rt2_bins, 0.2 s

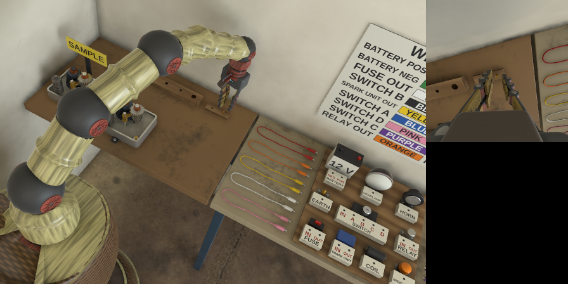R 761 -178 65, 0 0 -100, -14 -99 0, 24. Base. Camera -192 -467 1169, 56 18 -81, 50 -85 16

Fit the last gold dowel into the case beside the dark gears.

0 128 129 128 128 128 128 209 128 128 128
